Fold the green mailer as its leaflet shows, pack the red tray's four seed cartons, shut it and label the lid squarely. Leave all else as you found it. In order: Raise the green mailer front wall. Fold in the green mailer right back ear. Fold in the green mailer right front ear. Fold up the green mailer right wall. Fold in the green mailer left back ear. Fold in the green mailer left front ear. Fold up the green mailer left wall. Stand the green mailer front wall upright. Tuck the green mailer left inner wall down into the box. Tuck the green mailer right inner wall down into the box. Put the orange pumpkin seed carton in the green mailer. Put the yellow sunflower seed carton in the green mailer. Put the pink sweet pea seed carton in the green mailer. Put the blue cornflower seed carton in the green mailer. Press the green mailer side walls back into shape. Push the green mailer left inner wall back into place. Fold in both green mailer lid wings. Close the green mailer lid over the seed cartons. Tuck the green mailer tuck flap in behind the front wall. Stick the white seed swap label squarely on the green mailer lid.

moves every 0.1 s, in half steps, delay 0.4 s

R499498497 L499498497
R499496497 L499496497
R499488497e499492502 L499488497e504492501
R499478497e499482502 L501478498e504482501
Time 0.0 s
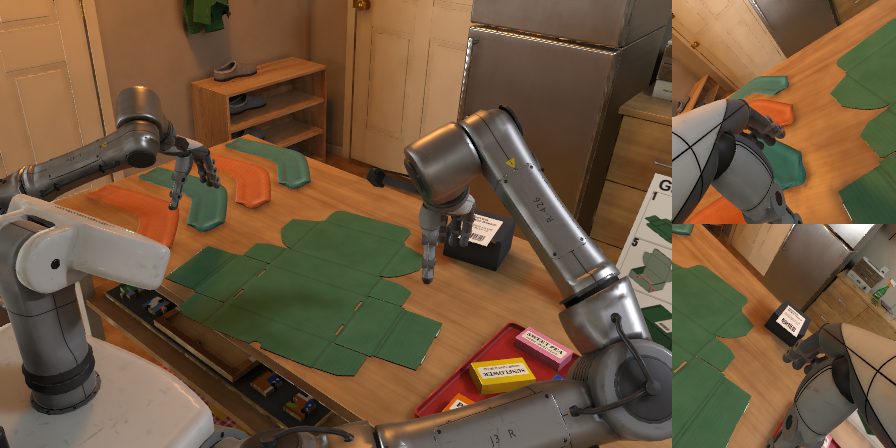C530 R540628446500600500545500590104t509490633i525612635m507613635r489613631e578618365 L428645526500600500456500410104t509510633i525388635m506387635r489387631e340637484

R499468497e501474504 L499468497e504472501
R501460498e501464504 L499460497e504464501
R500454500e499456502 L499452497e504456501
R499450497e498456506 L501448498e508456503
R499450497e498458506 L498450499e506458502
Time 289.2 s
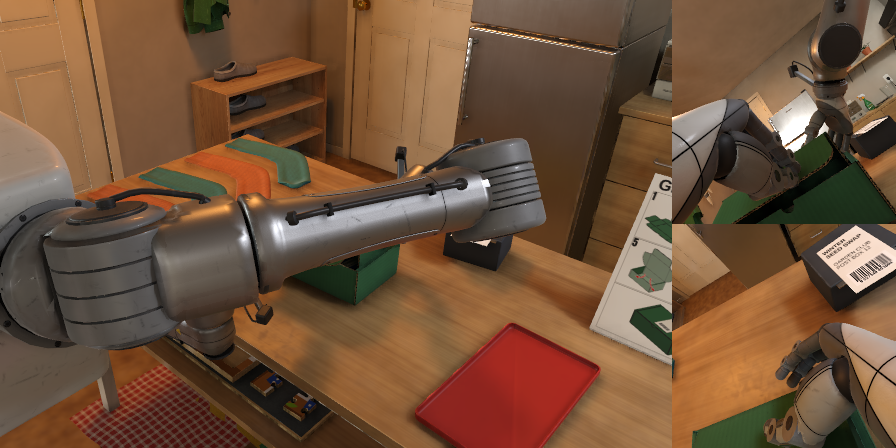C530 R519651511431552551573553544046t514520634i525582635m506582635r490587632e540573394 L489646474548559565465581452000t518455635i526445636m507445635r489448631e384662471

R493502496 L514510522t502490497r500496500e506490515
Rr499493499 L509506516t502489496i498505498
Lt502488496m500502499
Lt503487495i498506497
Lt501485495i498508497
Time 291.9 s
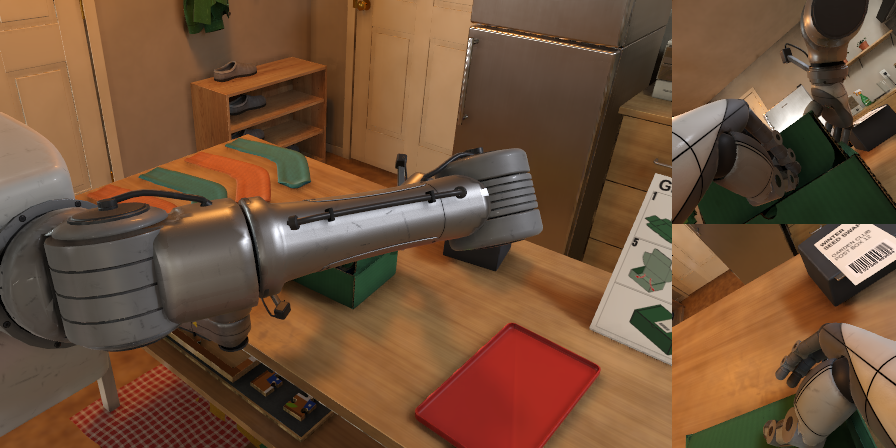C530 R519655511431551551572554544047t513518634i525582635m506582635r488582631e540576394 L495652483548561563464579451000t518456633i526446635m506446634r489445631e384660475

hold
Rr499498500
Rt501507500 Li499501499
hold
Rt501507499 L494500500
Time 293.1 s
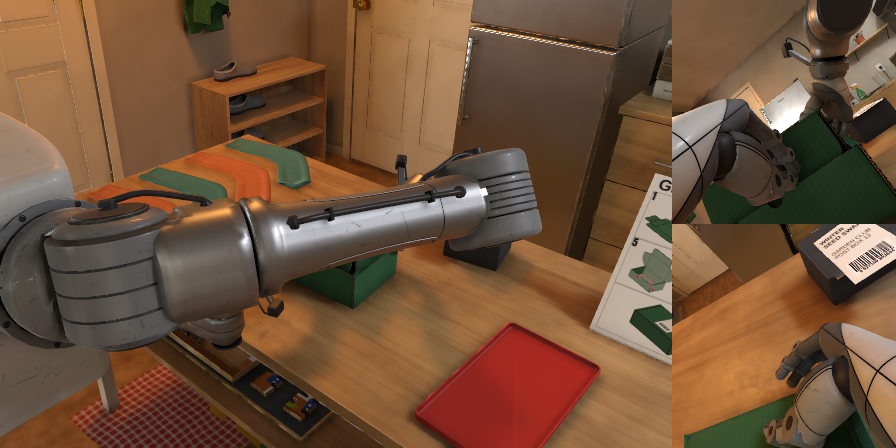C530 R519655511431551551572554544047t513518634i525582635m506582635r489582631e540576394 L492653482546564561461576448000t518456633i525446635m506445634r489445631e382661474

L525442557488512511500e519460549
Rt501504499r500500501 L533470558492508506500e517466537
Rt501503499 L526504541i499502499
R498504499r501501500 L512530521
R506494502 L498544499
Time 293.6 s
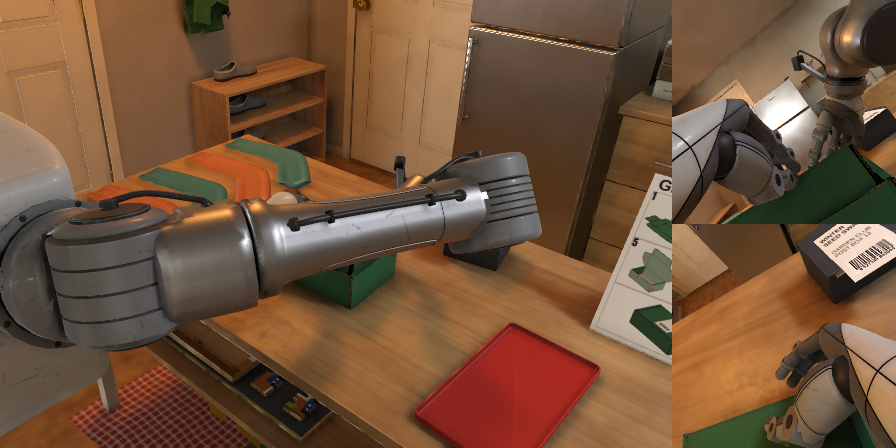C530 R519656511431551551572554544043t514522634i525582635m506582635r488581631e540577394 L492640486546571553453570446000t518455633i526445636m506444635r489445631e384656481

R514480507t501503500 L489546488
R517462506t500500501 L488548485e478514490
R515448499t499496501e489432513 L489544490
R516440491 L492538493
R513438487 L496530494
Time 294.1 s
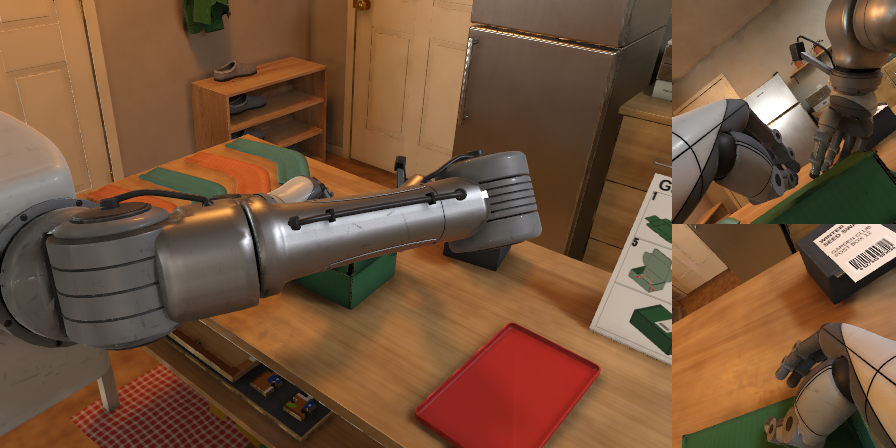C530 R519656511431551551572554543045t514521633i525582635m506582635r489581632e540576394 L497641495545575549449567445000t518455633i526444636m506444635r489444631e384653485

R505458491 L497516497
Lt500499500
hold
R496500499 L500502500t501495498i499505498m500502499
Lt501494498
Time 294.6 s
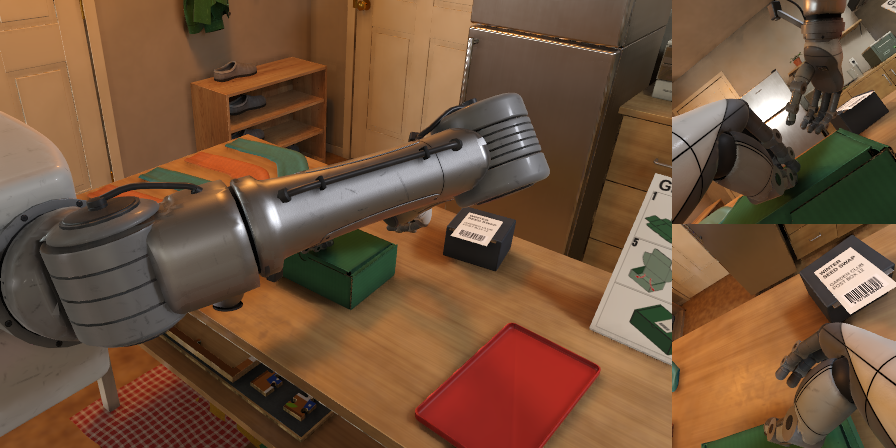C530 R525643511431552551572553544045t514521634i525582635m506582635r489582631e538561395 L495653492546574549450567445000t518453633i526443636m507444635r489444631e379656482

Lt503484493i497511496m500505498
R497498497499500497500t500502500i500498500m500498500r500498500 L498494499t502491497i498507498m500502499
R505496491501498485500t501505500i500495500m500495500r500495500 L497470501500502500500t500501500i499502500m500499501
R515492486503494472500i500495500m500495500 L496446505500506500500
R522490484505494466500t501504500i500495500m500495500r500495500 L492450518501516504500i500501499
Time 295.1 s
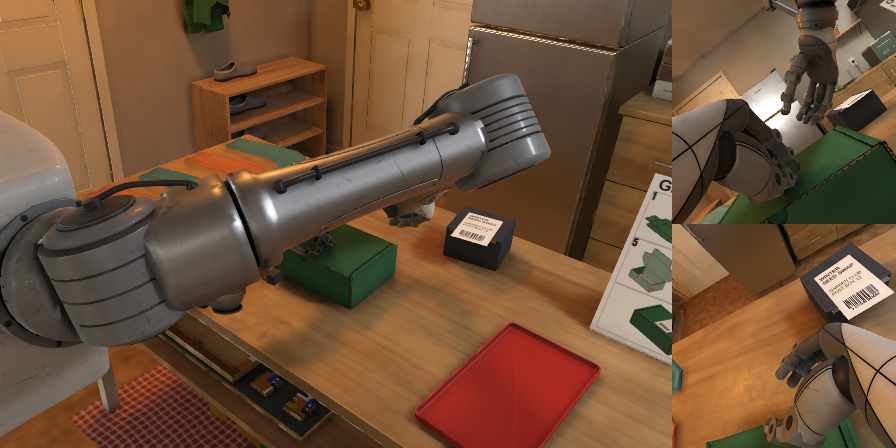C530 R525641511431552551572553543045t514520634i525582635m506582635r489582631e538558396 L495654492546574549450567445000t518453633i526444636m507444635r489444631e379657482

R522490486506494464500t501504500i500495500m500495500r500495500 L489468532500528506500e459456564
R521492488506494464500i500495500m500495500 L484484541498534506500i500501499e441446573
R521492488506492464500t501504500 L482492545497536508500m500500499
R522490486505492466500t500506499i499496499m500498499 L483494543497536508500
R524490485505494466500t500500501i500499500m500499500 L484494539498536506500i499502500
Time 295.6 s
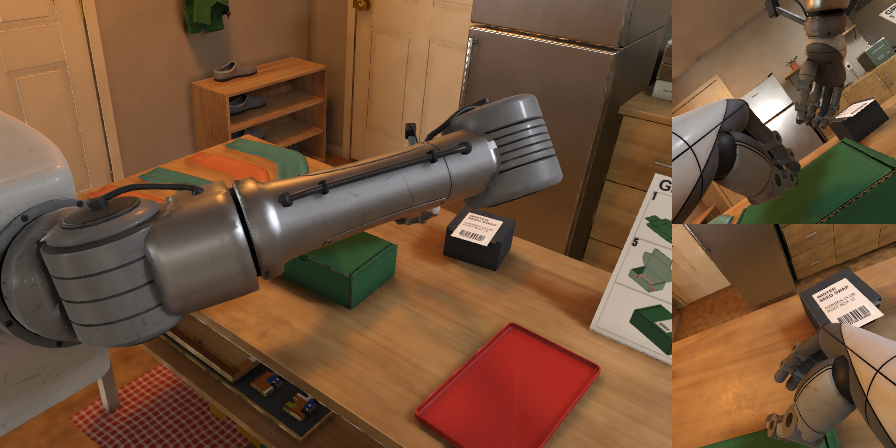C530 R529640509439562550579540546035t514525634i525576635m506577635r489577631e541562390 L495646494547575546446566448000t518455633i526444636m507444635r489444631e378654486

R524492485506494464500t500500501 L486494540498536506500
R522496484506494464500t500499500i500501500 L486494542497536508500t500498499
R522498486505494466500i500501500 L486496542497536508500t500498500
R522500486505492466500m500501500e503516491 L486496542497536508500i499502499
R524498487505492466500e503522491 L486496542497536508500
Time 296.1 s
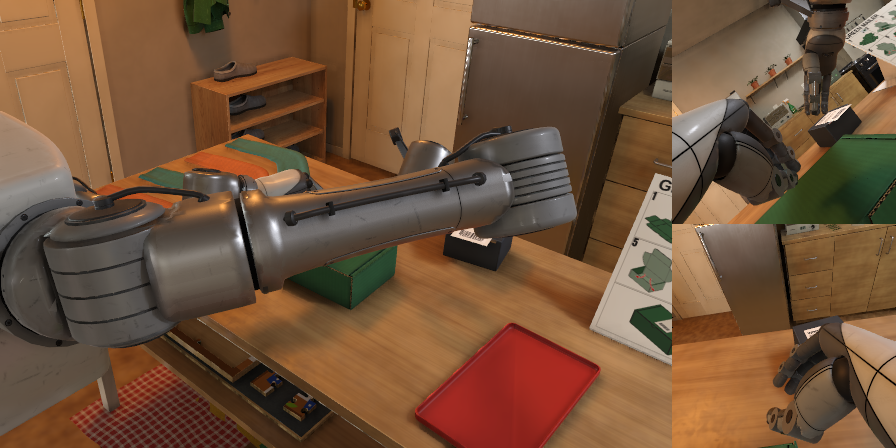C530 R535639506457576550584513552024t515531634i524570635m506571635r489573631e544567384 L492644503553579531429561465000t518454633i526443636m507444634r489444631e363639503

R524500485505494466500e504526489 L488492542497536508500
R525502483505494466500e505528487 L488492542497536508500i500503499
R524504485506492464500e505528491 L488494542496536507500
R522508484506492464500e503532491 L488496542496534507500
R522510484505494466500e502534488 L487494544497534508500t500498499
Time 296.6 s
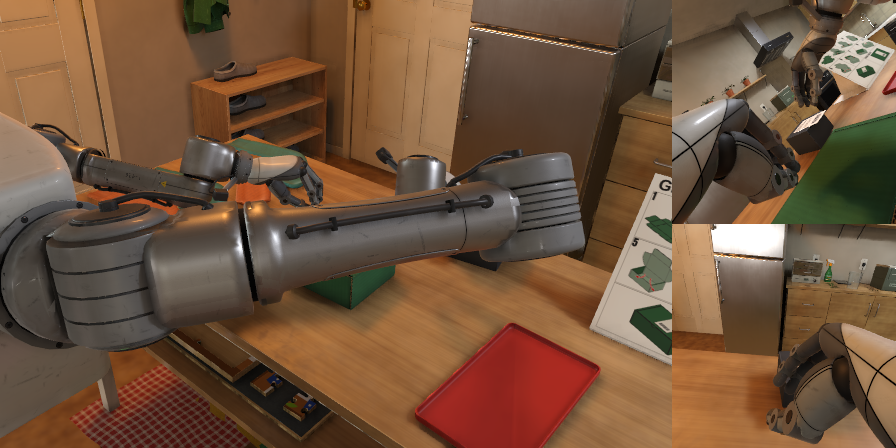C530 R543638503483584552579481558026t515530634i525572635m506572635r489573631e546571379 L489644514554583510417555492000t518454634i525444636m507444634r489444631e353617516

R522510484505494466500e501532490 L487492544499534508500
R524508485505494466500e501532492 L488492542499532508500
R524510485505494466500e500532494 L491496526499522508500
R524510485506492464500e499530496
R522508484506492464500 L498498499499502502500
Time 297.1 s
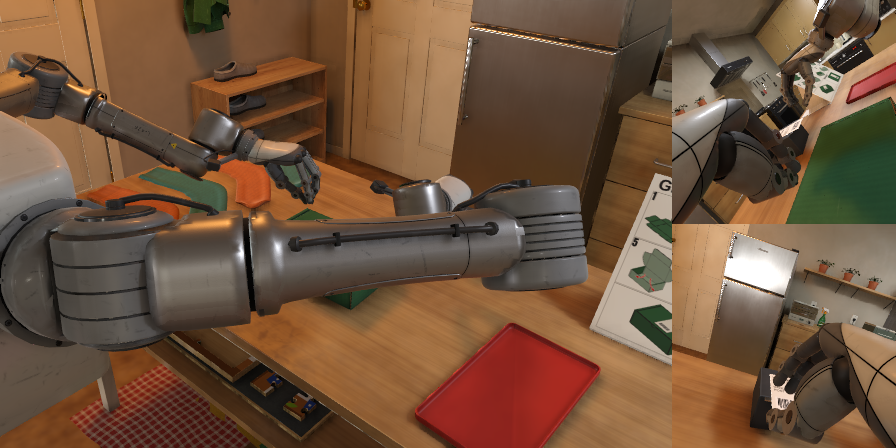C530 R551640499508583555565454561026t515530634i525572635m506572635r489573631e547578375 L486643524550586491416550518000t518454633i526444636m507444634r489444631e357586525

R522508486505494468500 Li499503499
R513506492503496480500 Lt500497499
hold
hold
R499496497
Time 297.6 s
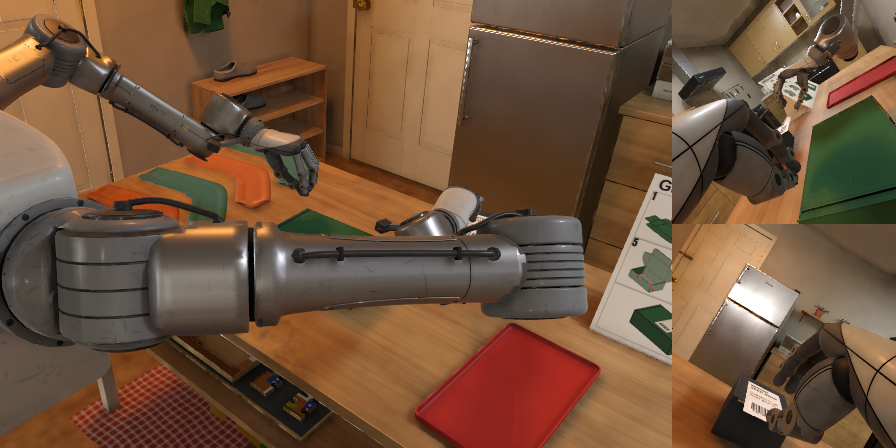C530 R559642496530574560542433561026t515530634i525572635m506572635r489573631e547584372 L484642530544588483417547531000t518454633i526444636m507444634r489444631e366573525

R500502500
R511528517
R522558535e482550545
R529564544e477554554
R529548544e475548553
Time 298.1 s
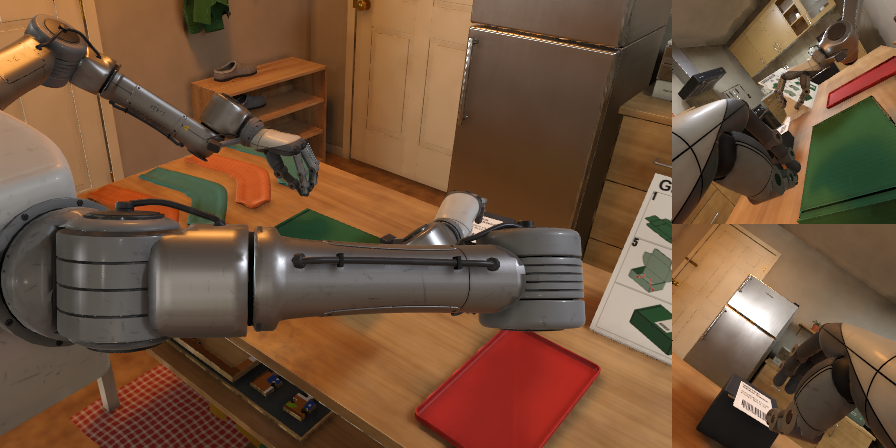C530 R561643495536571561535429561026t515530634i525572635m506572635r489573631e547586371 L484642530544588483417547531000t518454633i526444636m507444634r489444631e367573525

R526524541e477532547
R520502534e482518540
R512494521e488510528
hold
hold
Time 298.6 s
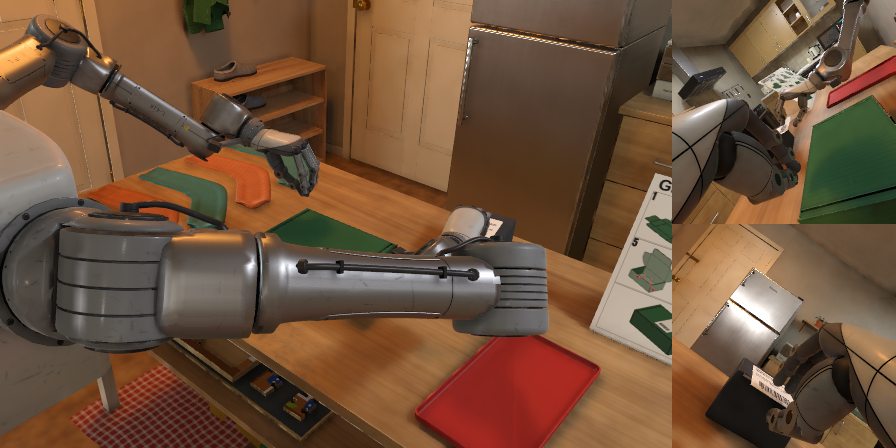C530 R568656505535571561535429561026t515530634i525572635m506572635r489573631e543596380 L484643530544588483417547531000t518454633i526444636m507444634r489444631e367573525

L499498497
hold
hold
R498496499
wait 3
Rt500502500i500497500m500496500r500497500
Rt501504500i500495500m500495500r500495500
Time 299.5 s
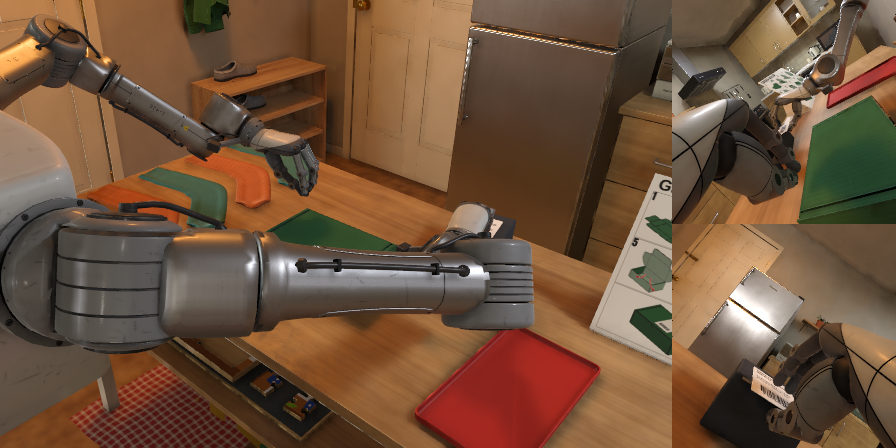C530 R570656509535571561535429561026t515530634i525572635m506572635r489573631e541598385 L484642530544588483417547531000t518454633i526444636m507444634r489444631e366573525

Rm500495500
Ri500495500m500495500r500495500
Rt500503501i500495500m500495500r500495500
Ri500495500m500495500r500495500
Rt501504500i500495500m500495500r500495500
Rt501506500i500495500m500495500r500495500
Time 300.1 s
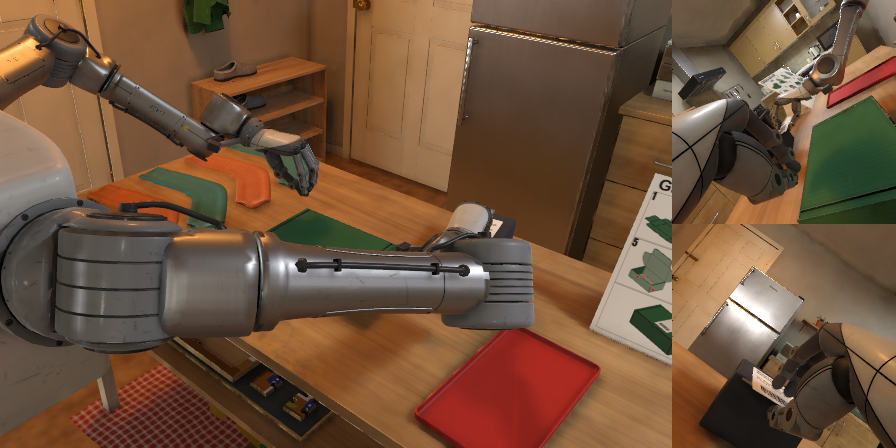C530 R570656509535571561535429561018t516533634i525568635m506568635r489569631e541598385 L484642530544588483417547531000t518454633i526444636m507444634r489444631e366573525

Rt501506500i500495500m500495500r500495500
Rt500503500i500494500m500499500r500495500
Rt500505498i499496498m500497498r500494500
Rt501511496i498493497m500495497
Rt502517493i498491495m500494497r500497499
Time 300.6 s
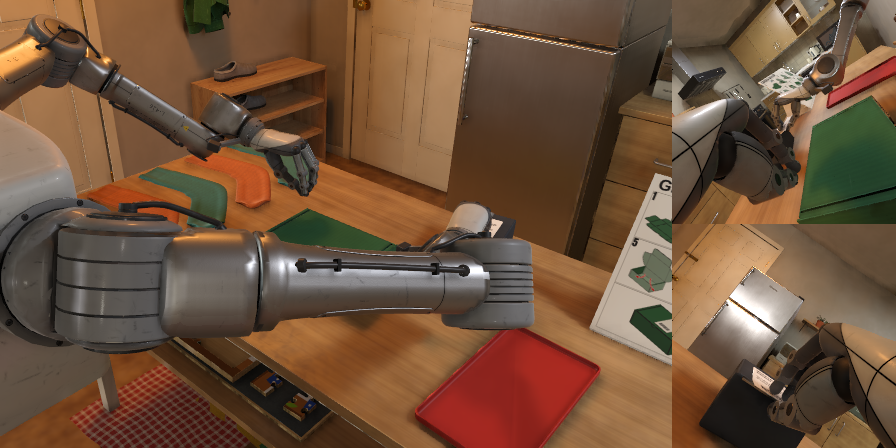C530 R570656509535571561535429561006t516538635i525560636m506560636r489560631e541598385 L484642530544588483417547531000t518454633i526444636m507444634r489444631e367573525

R499500497t501515494r500496498
Rt501513495i498490496m500493497
Rt500512496
Rt500511496
Rt500512496
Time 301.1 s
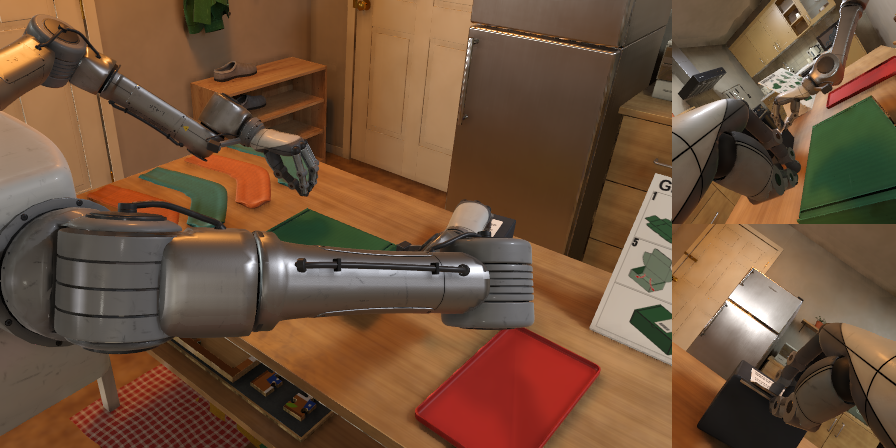C530 R570655509536570562535429561000t517543633i525558635m507559635r489556632e541598385 L484642530544588483417547531000t518454633i526444636m507444634r489444631e367573525

Rt500512496
Rt500512496
Rt500512496
Rt499512495
R498494495t499512495
R496474494t499512496
R493448489t499512496
R491426482t499512496i499492497m499496498e515450486
R485416482t499511496e515442482
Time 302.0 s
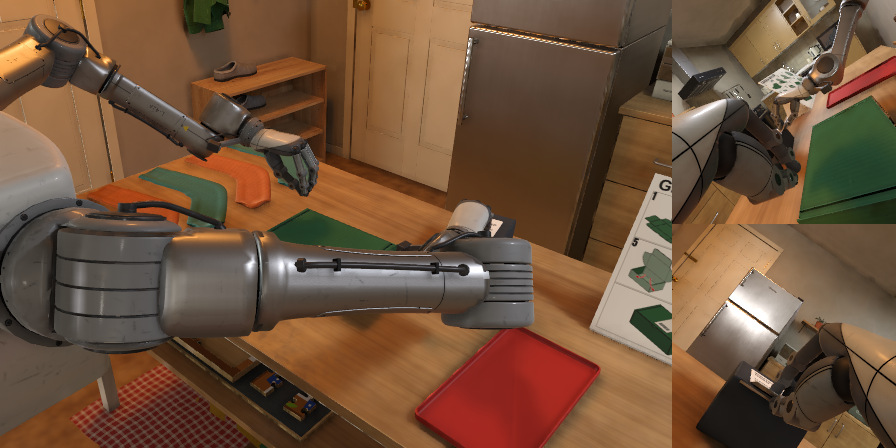C530 R570655509536570562535429561000t517543633i524557635m507558635r489556631e541598385 L484642530544588483417547531000t518454633i526444636m507444634r489444631e367573525

R478416484502502501500t498511496e512440485
R456428491t498511496r500501500
R430446501503504499500t498511496
R406468510503506497500t498511496
R395482515506506496500t498511496e485502550
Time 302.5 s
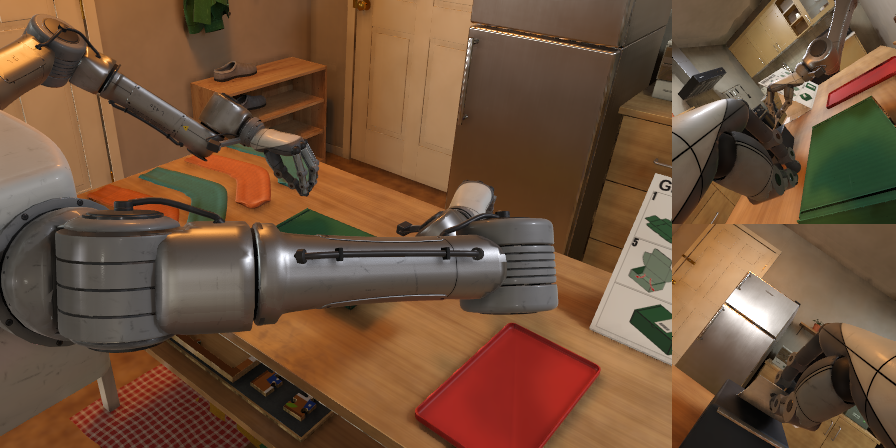C530 R569641507536570561535429561000t518544633i524556635m506556635r489552630e545588380 L484642529544588483417547531000t518454633i526444636m507444634r489444631e366573525

R390492517506506496500t498511496e480512559
R390494517506508496500t498511496e475520559
R390492517506508496500t497511496e471522566 Lt501497500
R390492517506508496500t497511496e464522572
R390494517503506497500t497511496e460528573
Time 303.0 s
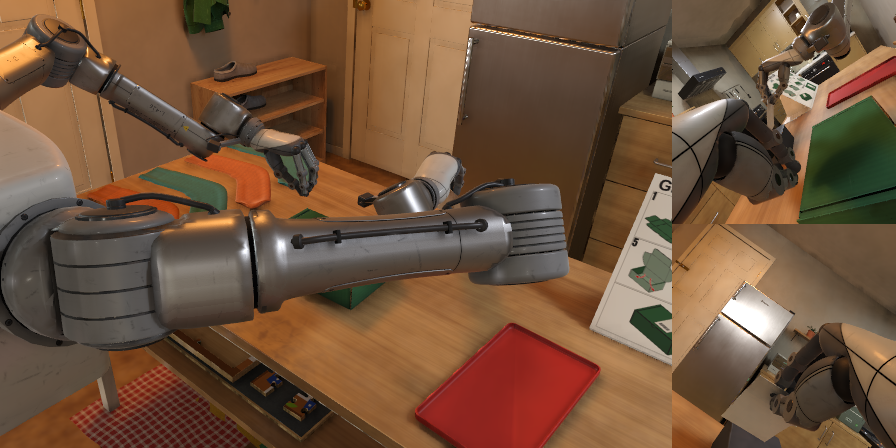C530 R550629507539568562537427557000t518544633i524556635m506556635r489553630e544580383 L484642530544588483417547531000t518454633i526444636m507444634r489444631e367573525

R393490516505506498500t497511496e456526572
R399498503505506498500t497511496e457530563
R410504490503504497500t497510496e465530547
R425512472503504499500t496510496e475528529
R444520455t496510496i499493497e485532512
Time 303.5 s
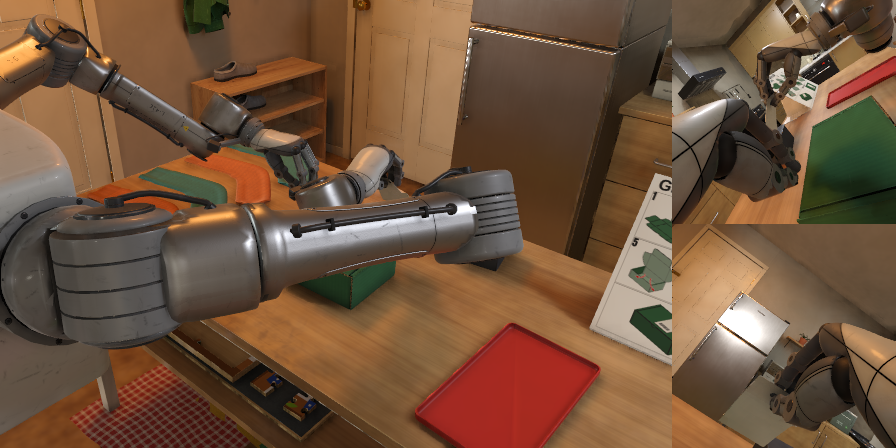C530 R522627512545564562538423552000t518544633i524556635m506556635r489553630e537584399 L484642530544588483417547531000t518454634i526444636m507444634r489444631e367573525

R464518458t496511496e493526502
R485510476t496511496
Rt496511496i499493497
Rt496511496
Rt496511496
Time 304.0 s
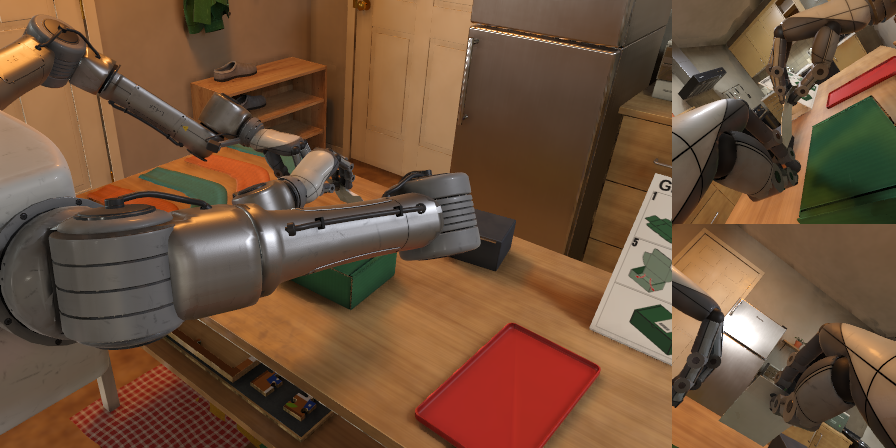C530 R500629508548562562539421548000t518544633i524556635m506556634r489553630e529592409 L484642530544588483417547531000t518454634i526444636m507444634r489444631e367573525

Rt495511496
Rt495511496
R503498497t495511496
R503498497t495511496
R501498496t495511496
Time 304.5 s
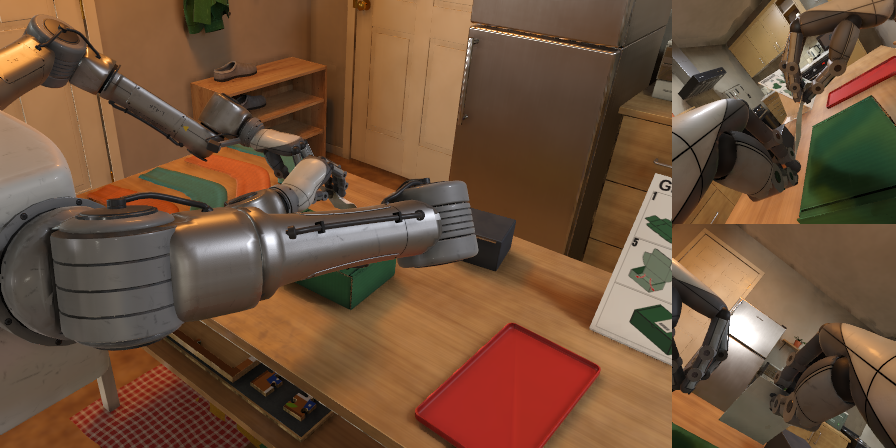C530 R498631506548562562538421548000t518544633i525556635m506556635r489553630e529593409 L484643530544588483417547531000t518454634i526444636m507444634r489444631e367573525

Rt495511496
Rt495511496m500496499
R499500496t495511496
R495512490t494511496 Li499503499
R489528482500502500500t494511496
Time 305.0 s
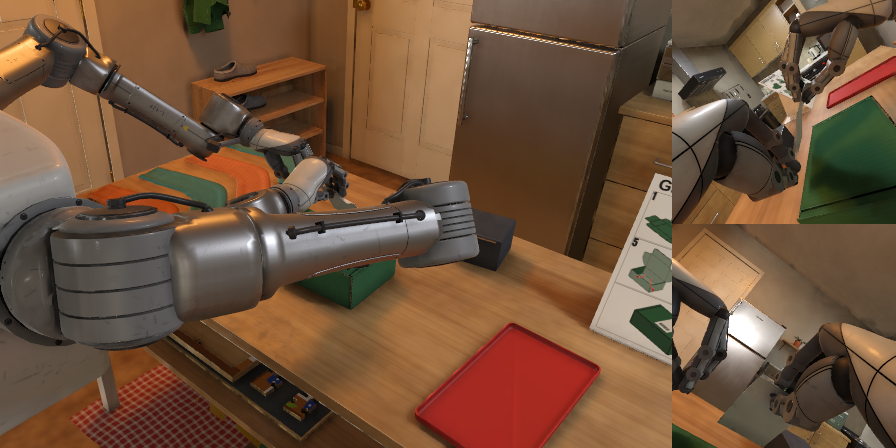C530 R498631506548562562538421548000t518544633i525556635m506556635r489553630e529593409 L484643530544588483417547531000t518454634i526444636m507444634r489444631e367573525

R484534478501504498500t494511496e490526505
R483534477t494511496 Lt500498499
R483532477497502501500t494511496
R484532478494500504500t494511496m499495498 L505500491
R486534478494500506500t494511496 L533508467i499503499
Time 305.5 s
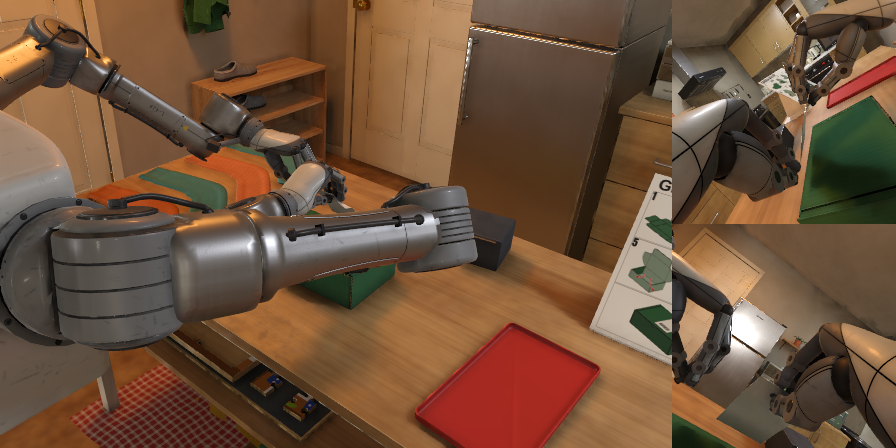C530 R497634504549562562539421548000t517544633i525555635m507556635r489553630e529596409 L484642530544588483417547531000t518454634i526444636m507444634r489444631e367573525

R486534480494500504500t494511496e494520498 L563520441500498500500
R488536481496500505500t494512496e494518500 L578528427
R491534484497500503500t494512496 L575530431502498501500
R493522489t494512496 L550538452
Rt494512495m500495497 L524542474
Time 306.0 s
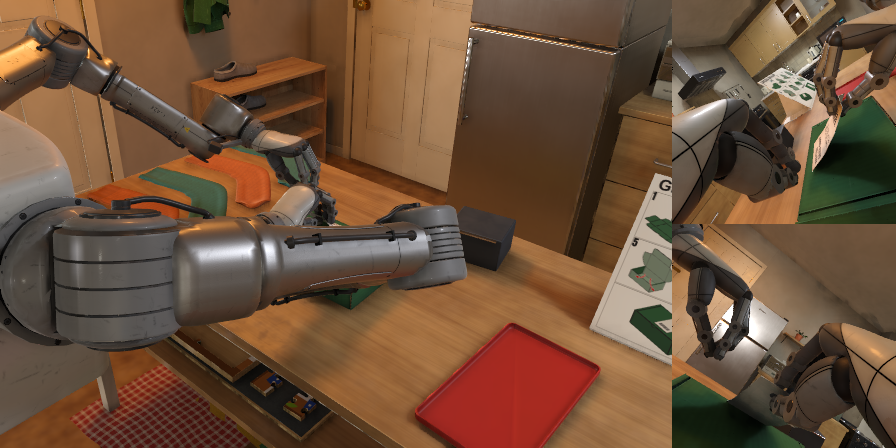C530 R493643499548564560541423550000t517544633i525555635m506556635r489553630e527603409 L486643527544588483417547531000t518454634i526444636m507444634r489444631e368574525

Rt494512495 L508528490
Rt494512495 L498508493
Rt494512496 L487496483t502491496i498509496m500504499
Rt494512496 L478488471t504481491i496514494m499507497
Rt494512496i499493498 L479496474t504480490i496514494
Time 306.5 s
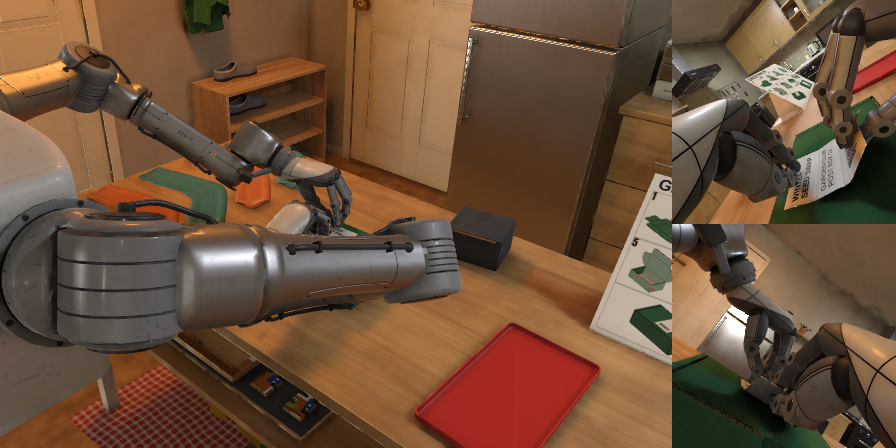C530 R491650496547567558542425551000t517544633i525556635m506556635r489553630e525607409 L502653514544589484417546530000t518453633i526444636m507444634r489444631e380585523

Rt494512495 L484514480t502489495i497508497m500503499
Rt494512495 L491516489t500499499i499504499m500499501
Rt494512495 Lt499503501i499502500m500498501
Rt494513495 Lt501494497i498508497m500501499
Rt494513495 Lt503484492i496515493m500505497
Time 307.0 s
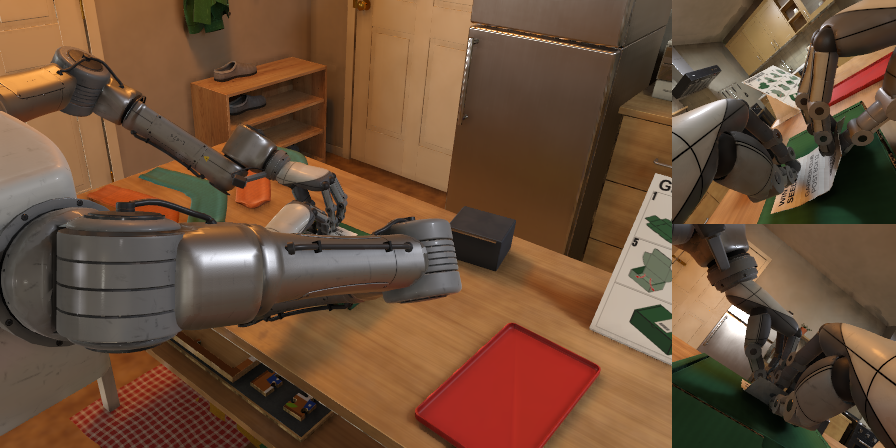C530 R491650496547567558542426552000t517544633i525556635m506556635r489553630e526607408 L499652511544588484417547530000t518451632i526444636m506446634r489444631e376587524

Rt494513495 Lt504479490i495517492m500506497
Rt494513495
Rt495510497i499495498m500496498 Lt503485494i494513495m500503499r500504500
Rt498503499i499498499m500499499 Lt502491497i495511496m500501499
Rt500499500i500501500m500501500 Lt501496499i496508497m499500500r500501500
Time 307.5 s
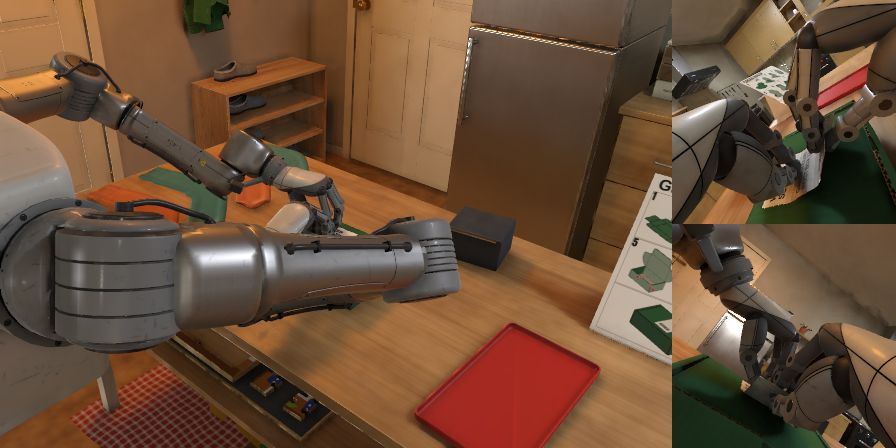C530 R491650496547567558542426552000t517543633i525555635m506556635r489553630e525607409 L497654509544588484417547530000t519449631i527443636m506445634r489444631e375589524

Rr500501500 Lt501494498i497510496r500497500
Rt500499500i500501500m500501500r500502500 Lt500492498i496511496m500501500r500497500
Rt500499500i500501500m500501500 Lt500491497i496512495m500502499
Rt499497500i500503500m500503500r500504500 Lt500490496i496513495
Rt499492500i500509500m500508500r500509501 L501502498t500489496
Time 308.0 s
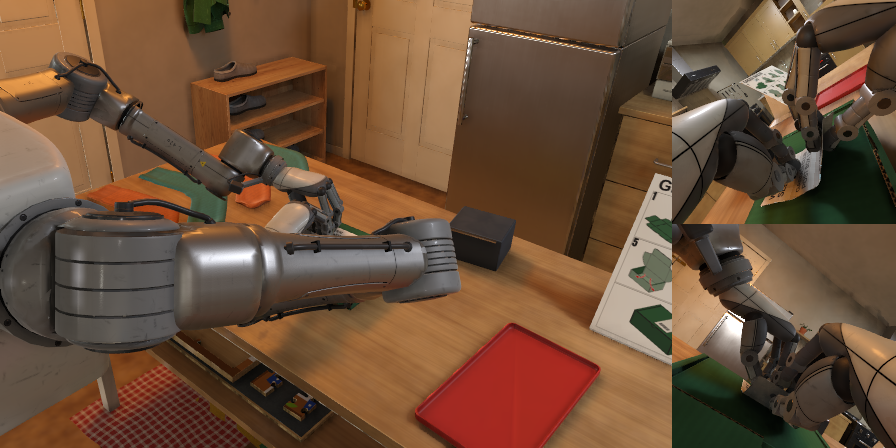C530 R491650496547567558542426552000t517543634i525556635m506557635r489553630e526607409 L497655509544588484417547530000t519448632i527442637m506446634r489448631e375589524

Rt498489500i500509500m500508500r500510501 Lt501489495i496515494
Rt498489500r500509501 Lt501488495m500503499
Rt499492500 Lt501488495i496516494
Lt501486493i496517493m500504498
Rt500498501 Lt501487494i496516494m500503499
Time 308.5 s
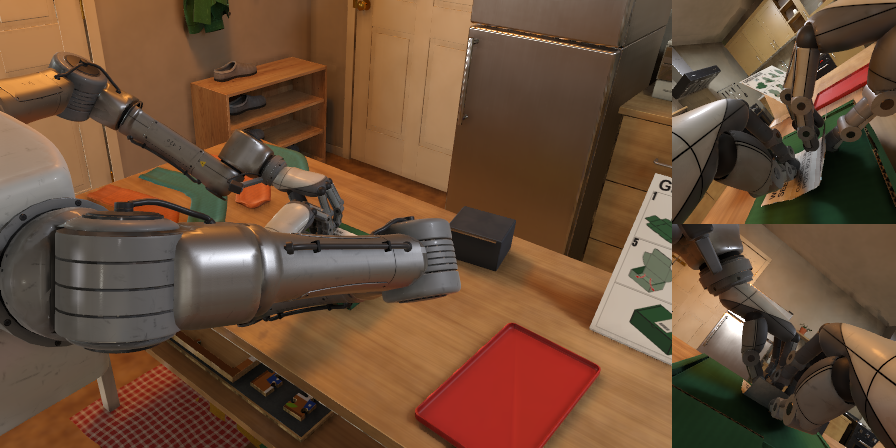C530 R491650496547567558542426552005t517539634i525560635m506560635r489558630e525607409 L497655509544588484417547530000t519447632i526441637m506445634r489445631e375589524

R499494497 Lt501487494
R499490497t500501501 Lt501484492i495517493m500504498
R498488495 Lt501484493
R494490487t500502500 Lt501484492
R488492481t500502500 Lt501484492i494517493r500504500
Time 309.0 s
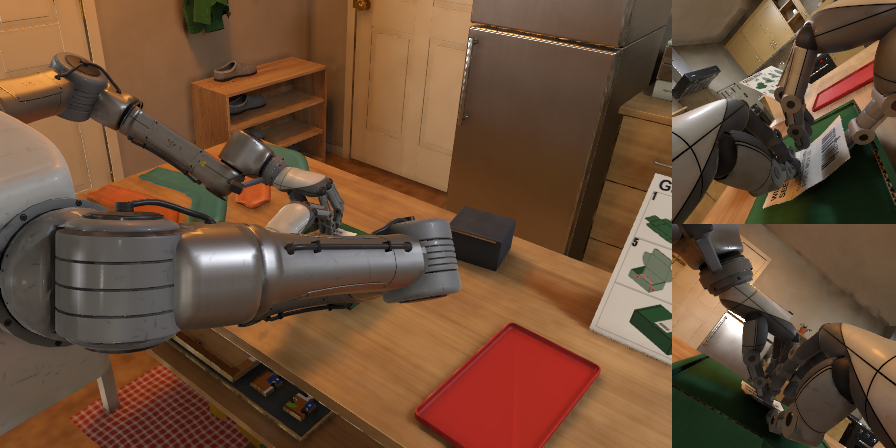C530 R491650496547567558542425552022t515528634i525566635m506566635r489567631e525607408 L498655509544588484417547530000t519447632i527441637m506446634r489445631e375589524

R485492476t500502500 Lt500489495i494513494m500501499r499500500
R483494471t500502500e501502498 Lt501487494i494515494m500502499r500499500
R480494466t500502500e498504499 Lt501485493
R478494467e498506499 Lt501484492i495518493m500504499
R479496469e496508501 Lt501483491i494519492m500504498
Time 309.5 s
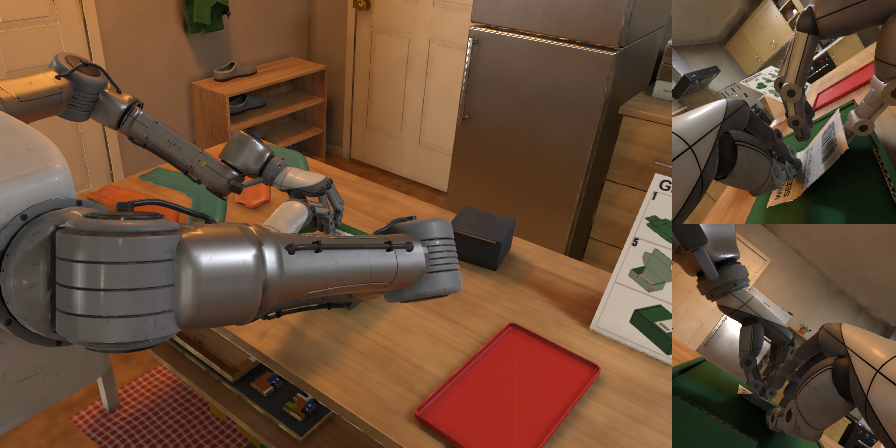C530 R490648494547567558542425552020t515530635i525566635m506566635r489567631e526607408 L498655509544588484417547530000t519446632i528442636m506447633r489445631e375589524

R488498479t500501499 Lt501484492m500504498
Lt501483492
R501498498 Lt502481490i496521491m500504498
Lt502481490
Rt500499500 Lt501482491i496520492
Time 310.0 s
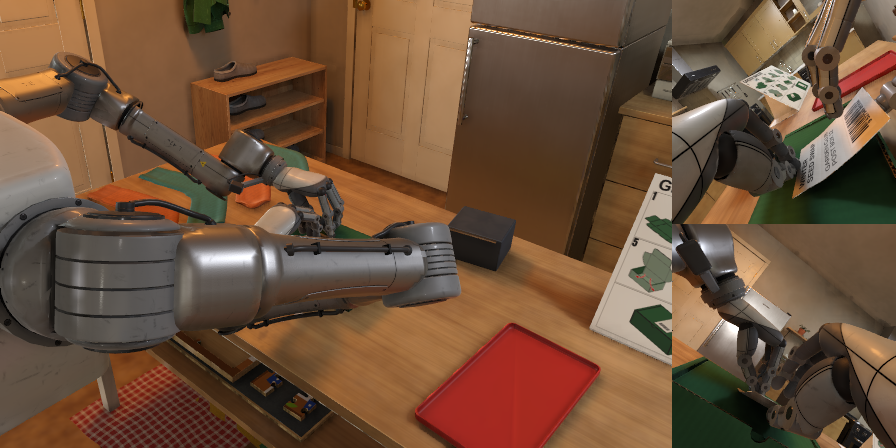C530 R485647487547567558542425552017t516533635i525566635m506566635r489567631e525608408 L497655509544588484417547530000t519446632i527441637m506446634r489445631e375589524

Lt502481490
Lt501482491i494519492
R498500499 Lt501482491
Lt501482491
Lt501483491
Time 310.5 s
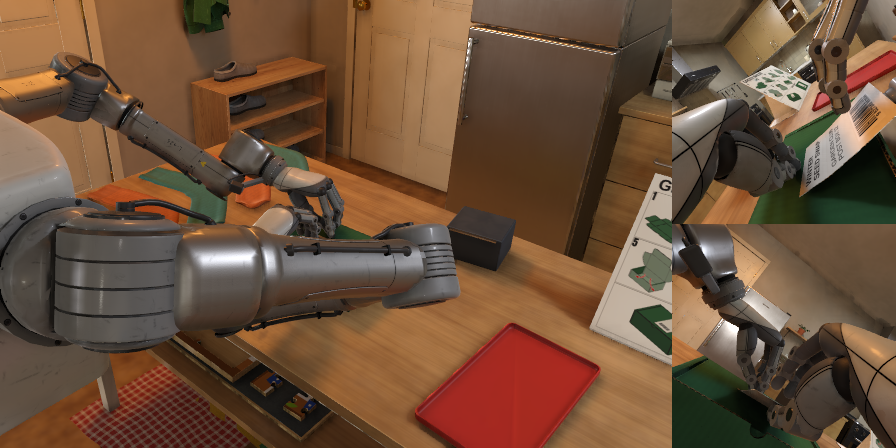C530 R484647486547567558542426552017t516533634i525566635m506566635r489567631e525608408 L498655509544588484417547530000t519446632i527441637m506447633r489445631e375589524

Rt500499501 Lt501483492
Lt502490495i496515495m500502500
Lt500498498i498510497m500499501
Lt499506501i499505499m500497502
Rt500501500 Lt499505500
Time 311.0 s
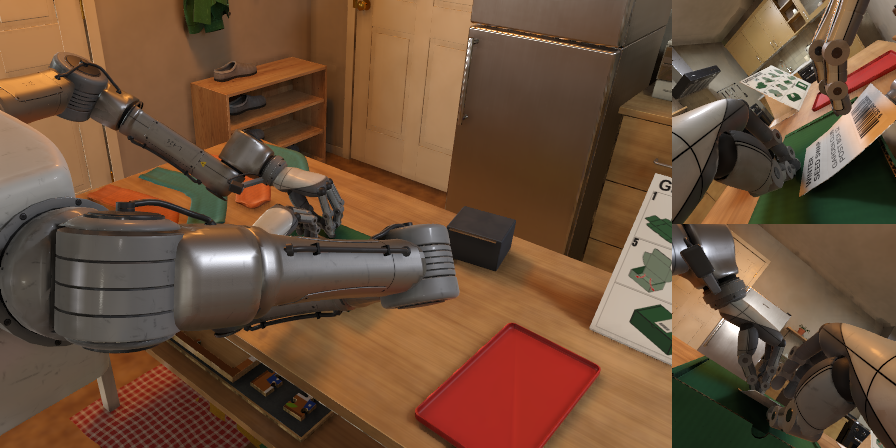C530 R484647486547567558542426552018t516533634i525566635m506566635r489567631e525609408 L498655509544588484417547530000t519446632i527441637m506447633r489445631e375589524

L499496497501500503500t499507501i499501499m500494502r500497500
L497484501503502510500t497519503i501491501m500487502r500490501
L493476508507506515500t495530503i501476501m500476502r500478501
L483474518510508520500t495532501i499473499m500476500r500475500
R503486499t500500499 L473480522512508525500t496526499r500483499
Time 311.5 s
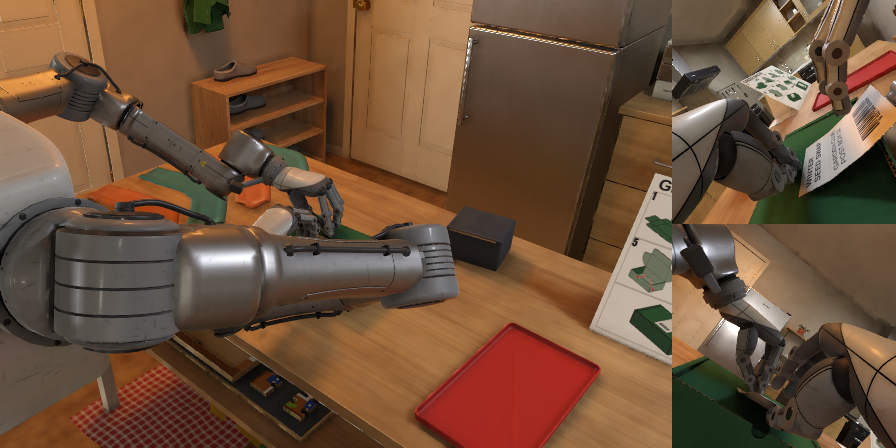C530 R484647486547567558542426552018t515532635i525566635m506566635r489567631e525609408 L497655509544588484417547530000t519449632i527441637m506447634r489445631e375589524

R505466504503500499500 L467484527512508527500t497517499i498491498m500489499r500489499
R509450510 L465486528512508527500t499504500i499497499m500494500r500494500
R514446515503500497500e511462504 L464486530512508527500t500498501r500496500
R520450522506500496500e511458506 L464486530512510527500t501496501i499500500
R524452529506500496500 L465488528514510528500e545442473
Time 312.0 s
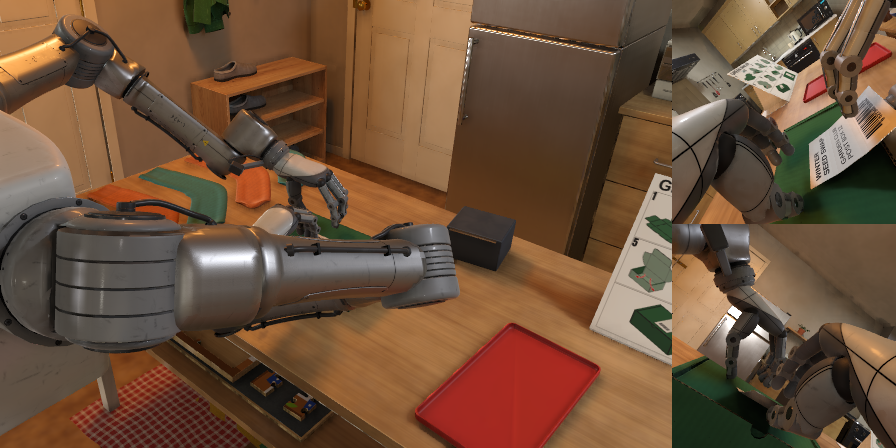C530 R484647486547567558542426552018t516532635i525566635m506566635r489567631e525608408 L495651512533594488413535536043t514479634i527418637m506421636r489421632e381570524

R528462535505500498500 L465490528514508528500e540458476
R531470538505500498500 L463490527512508527500t500499500e538466477
R533484539 L472490520509508522500e532478481
R531496538 L487492508
R522504527t500500501 L496498499502502505500
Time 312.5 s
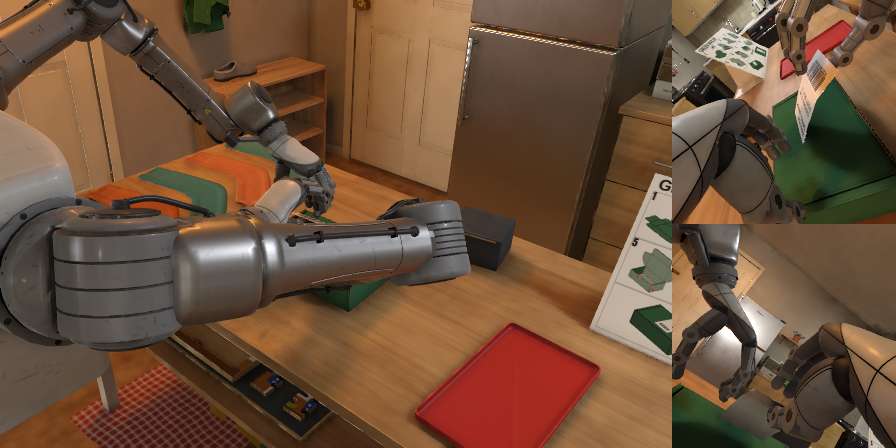C530 R488634492549563560540423549018t516532634i525566635m506566635r489567631e528599409 L483648521507600498411508546056t513486634i525413636m506413635r489413632e391549518

R511502512
hold
hold
hold
hold
